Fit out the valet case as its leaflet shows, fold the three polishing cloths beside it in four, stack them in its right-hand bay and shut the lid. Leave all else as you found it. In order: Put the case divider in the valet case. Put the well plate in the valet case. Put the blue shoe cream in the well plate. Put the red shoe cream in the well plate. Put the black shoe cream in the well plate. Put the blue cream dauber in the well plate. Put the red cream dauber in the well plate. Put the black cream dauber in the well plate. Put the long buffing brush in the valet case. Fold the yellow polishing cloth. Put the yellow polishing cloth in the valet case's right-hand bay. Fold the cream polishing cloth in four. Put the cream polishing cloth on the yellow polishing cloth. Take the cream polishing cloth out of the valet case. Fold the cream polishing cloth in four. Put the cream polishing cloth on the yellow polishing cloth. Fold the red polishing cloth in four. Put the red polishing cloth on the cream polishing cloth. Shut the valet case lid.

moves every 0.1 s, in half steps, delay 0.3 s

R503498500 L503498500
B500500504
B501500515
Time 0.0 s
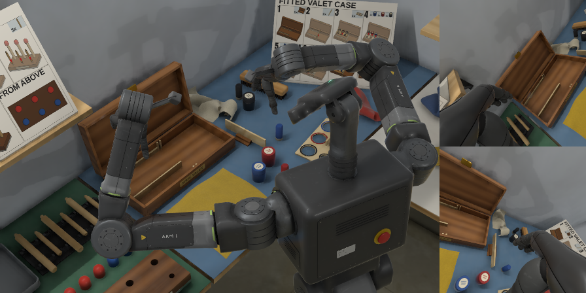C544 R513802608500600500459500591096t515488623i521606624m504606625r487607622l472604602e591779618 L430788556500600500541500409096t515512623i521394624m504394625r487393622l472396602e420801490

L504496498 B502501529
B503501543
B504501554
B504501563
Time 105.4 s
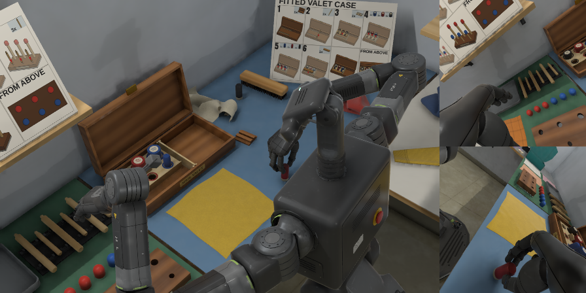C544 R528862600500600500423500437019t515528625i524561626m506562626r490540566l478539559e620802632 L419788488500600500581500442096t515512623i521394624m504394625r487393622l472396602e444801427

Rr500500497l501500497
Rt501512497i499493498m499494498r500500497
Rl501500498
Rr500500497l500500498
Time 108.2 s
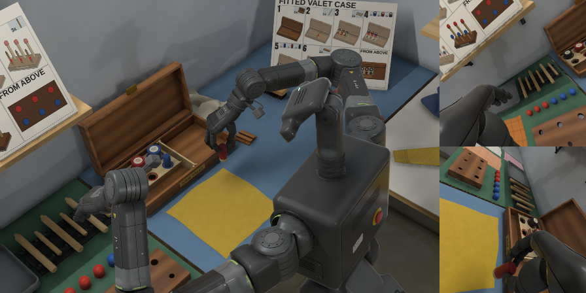C544 R479844606501600500406501466017t515530624i524561626m506561626r490543556l478541551e573805644 L419788488500600500581500442096t515512623i521394624m504394625r487393622l472396602e444801427

R426498490502514501500
R426498490502516501500e432492480
R425498492500516503500e435490477
R427496493500514503500
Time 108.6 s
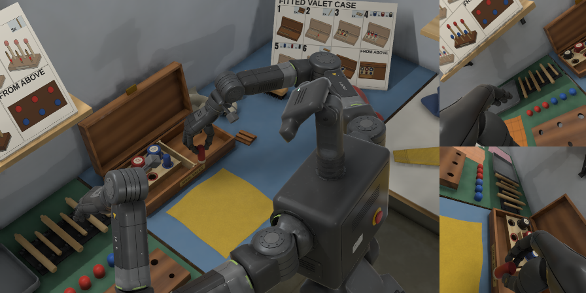C544 R462844605501600500403501476017t515530624i524561626m506561626r490543556l478541551e557805642 L419788488500600500581500442096t515512623i521394624m504394625r487393622l472396602e444801427

R425496492502514501500
R428500492502514501500
R428506492500512500500
R431512494500510503500
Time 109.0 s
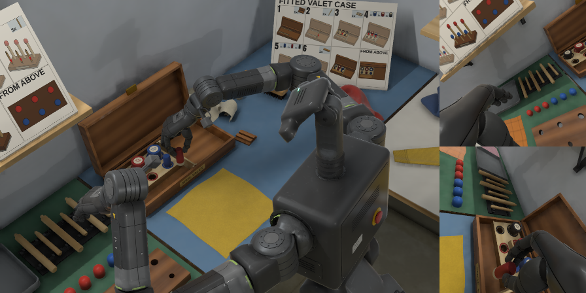C544 R446844603500600500401500487017t515530624i524561626m506561626r490543556l478541551e542804636 L419788488500600500581500442096t515512623i521394624m504394625r487393622l472396602e444801427

R444524497
R462532500
R482534501500500500500
R496528502
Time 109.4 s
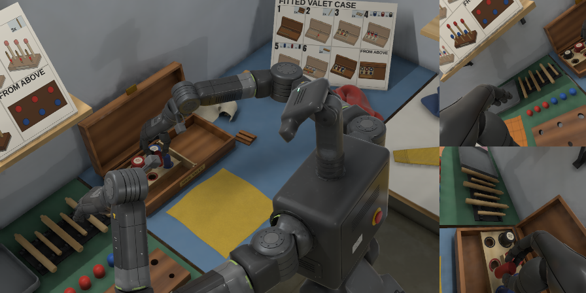C544 R430845601501600500400501496017t515530624i524561626m506561626r490543556l478541551e529804628 L419788488500600500581500442096t515512623i521394624m504394625r487393622l472396602e444801427

R503516500
hold
hold
hold
